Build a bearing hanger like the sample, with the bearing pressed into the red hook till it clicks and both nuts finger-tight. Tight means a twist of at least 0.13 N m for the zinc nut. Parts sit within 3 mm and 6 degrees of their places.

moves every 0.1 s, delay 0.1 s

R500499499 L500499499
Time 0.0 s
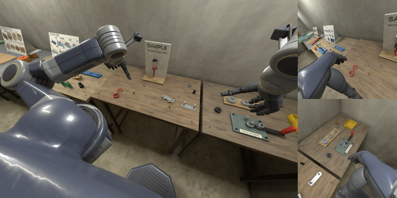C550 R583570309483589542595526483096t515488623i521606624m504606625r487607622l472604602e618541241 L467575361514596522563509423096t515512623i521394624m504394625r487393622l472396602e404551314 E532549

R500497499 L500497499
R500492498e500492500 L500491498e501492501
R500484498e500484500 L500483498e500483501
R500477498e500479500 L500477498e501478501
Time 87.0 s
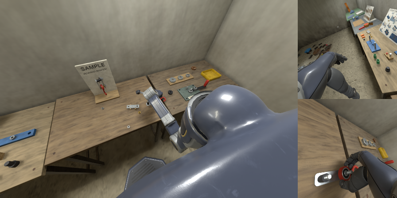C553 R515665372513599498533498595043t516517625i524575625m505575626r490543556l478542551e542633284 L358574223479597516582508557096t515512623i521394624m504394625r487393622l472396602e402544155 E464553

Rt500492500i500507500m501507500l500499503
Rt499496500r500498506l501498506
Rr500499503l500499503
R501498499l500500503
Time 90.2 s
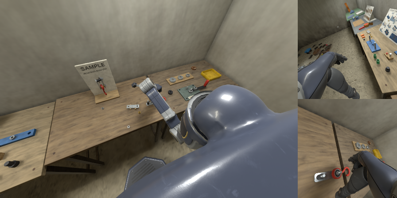C553 R511646369513599497533498594069t515488623i515601625m506544574r490540566l479539559e543631293 L358574223479597516582508557096t515512623i521394624m504394625r487393622l472396602e402544155 E464553

R485514481504500513500t500516500i500489500
R481518475505500516500t500515497i500489499
R480519473506501517500t500511491i500489490
R479520473506501517500t501512484i501488482
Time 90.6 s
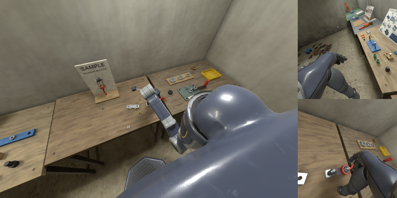C553 R506650364501600501533499594052t515501624i515592625m506544574r490540566l479539559e541633280 L358574222479597516582508557096t515512623i521394624m504394625r487393622l472396602e403544154 E464553

R479521474506501517500t501511486i501490485
R479521474506501517500t501512491i501491492
R479520474506500517500t500509498i500493499
R482518477506500515500t500505498i501494498m500500499r500500499l500501499
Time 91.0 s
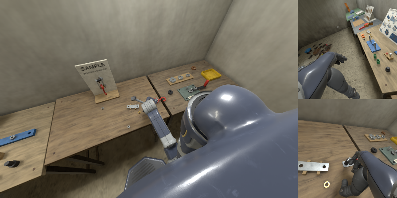C553 R494660351472595511535500594027t516518607i516576608m506544574r490540566l479539559e535632253 L358574223479597516582508557096t515512623i521394624m504394625r487393622l472396602e402544155 E464553

R486515482505501512500t500499500i500497500m501500500r500500501l500501500
R492508490502501507500t501500500i500497500r500500501e494491481
R498502497501500503500m500500501
R501500500t500502499i500497499
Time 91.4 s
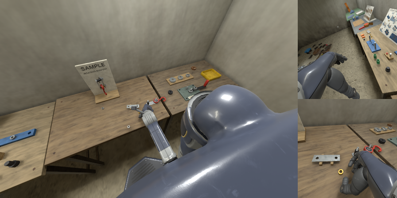C553 R487666344456588517536500593020t517522606i517570607m507543574r490540566l478540559e532626239 L358574223479597516582508557096t515512623i521394624m504394625r487393622l472396602e402544155 E464553

Rt500510497i501491496m500500497r500500497l501500498
R501500500t499502500i500498500m500500499r500500499l501499500
R496504503t500499501i499503502m500500501r500500501
R492508506499500500500
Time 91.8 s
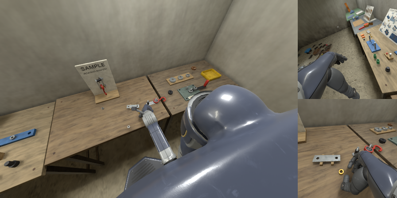C553 R487666344455588517536500593010t517529605i518563605m506543572r490540565l479539558e532626238 L358574223479597516582508557096t515512623i521394624m504394625r487393622l472396602e402544155 E464553

R491510507r500500501
R493510506i500501500
R497511503
R500510501
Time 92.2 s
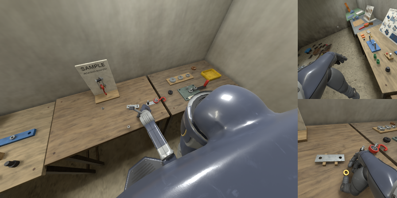C553 R483670346456588517536501593016t517525606i517568608m506543575r490540566l479539559e532628243 L358574223479597516582508557096t515512623i521394624m504394625r487393622l472396602e402544155 E464553

R501506499
hold
hold
hold
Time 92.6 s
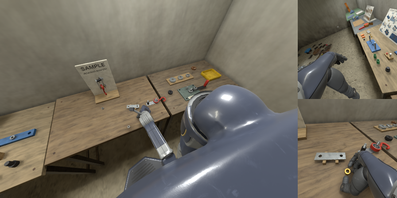C553 R482673347456588517536500593016t517525606i517569608m506543575r490540566l479539559e532628243 L358574223479597516582508557096t515512623i521394624m504394625r487393622l472396602e402544155 E464553

Rt500505500i500495500
hold
Ri501495500
Ri501495500
Rt501501500i501495500
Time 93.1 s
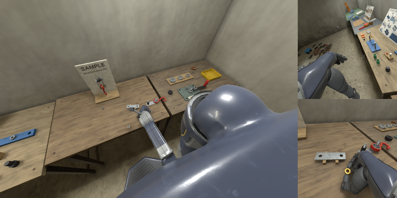C553 R482673346456588517536500593009t517530606i518563608m506543575r490540566l479539559e532628243 L358574223479597516582508557096t515512623i521394624m504394625r487393622l472396602e402544155 E464553

Rt500502500i500495500
Rt500503500i500495500
Rt500500499i500499499
R501500500t501502498i501497497m500500497r500500498l500501498
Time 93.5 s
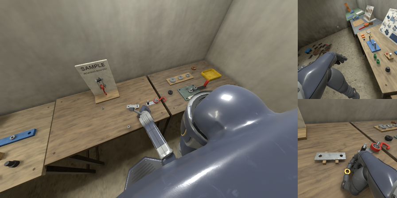C553 R482673346456588517536500593006t517531607i518559609m506543575r490540566l479539559e532628243 L358574223479597516582508557096t515512623i521394624m504394625r487393622l472396602e402544155 E464553

Rt501503498r500500497l500500497
R502493501t500504499i500496499m500500497r500500497
R504482502m500500497r500500497l501500497
R511475507i501495498m500500497r500500497
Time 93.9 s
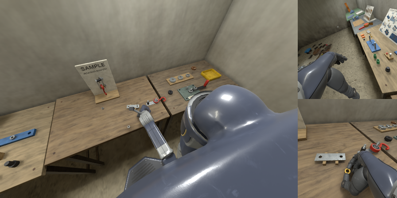C553 R482671347456588517536500593004t518532606i518559608m506544571r490540563l479539557e532628243 L358574223479597516582508557096t515512623i521394624m504394625r487393622l472396602e402544155 E464553

R523473514m500500497r500500497l501501498
R532477519m500500497r500500497l500501498
R536483522
R538488524m500500497r500501498l500501499
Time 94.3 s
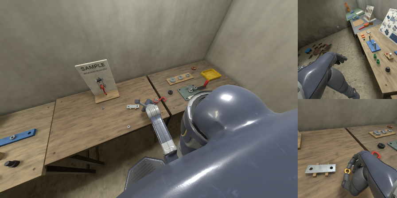C553 R493661353455588517536500593004t518532606i518559608m506544567r490540559l479540554e533629246 L358574223479597516582508557096t515512623i521394624m504394625r487393622l472396602e402544155 E464553

R539491525
R540493525
R540495524
R536498521m500501500r500501499l500500499
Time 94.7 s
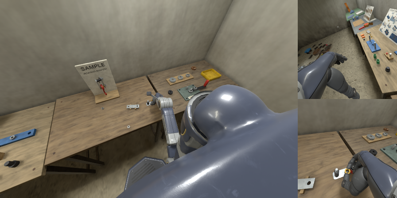C553 R510657364455588517536500593004t518532606i518559608m506544565r490541558l479541553e533632254 L358574223479597516582508557096t515512623i521394624m504394625r487393622l472396602e402544155 E464553

R530503518
R520504512
R509502504
hold
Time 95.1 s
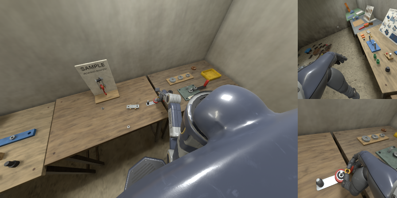C553 R520658371455588516535501593005t518532606i518559608m506545565r490542558l478541552e534633262 L358574223479597516582508557096t515512623i521394624m504394625r487393622l472396602e402544155 E464553

hold
hold
R494501502
R488503504
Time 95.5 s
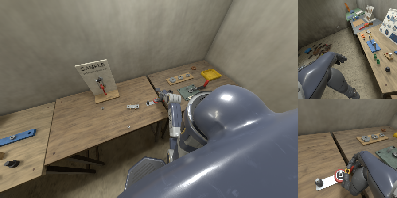C553 R520658371455588517536500593005t518532606i518559608m506545565r490542557l478541552e534633262 L358574223479597516582508557096t515512623i521394624m504394625r487393622l472396602e402544155 E464553

R489503503
R494502501
R498501500
R500502500
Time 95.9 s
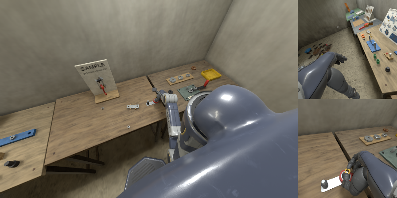C553 R516659372456588517536500593005t518532606i518559608m506545565r490542557l478541552e535634263 L358574223479597516582508557096t515512623i521394624m504394625r487393622l472396602e402544155 E464553

R501504500
R501505500
R501503499
hold
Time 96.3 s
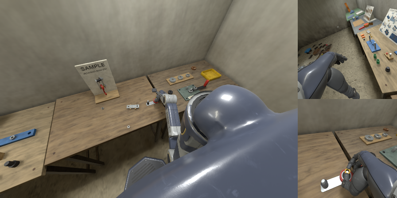C553 R515661373456588517536500593005t518532606i518559608m506545565r490542557l478541552e535634263 L358574223479597516582508557096t515512623i521394624m504394625r487393622l472396602e402544155 E464553

hold
R501505500
R501511500
R501512499
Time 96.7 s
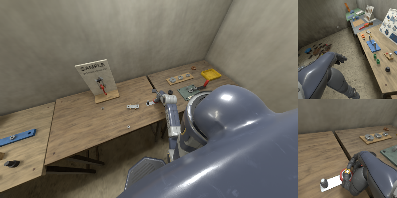C553 R515662372456588517536500593005t518532606i518559608m506545565r490542557l478541552e535633263 L358574223479597516582508557096t515512623i521394624m504394625r487393622l472396602e402544155 E464553

R501510499
R501507499
R501502500
hold
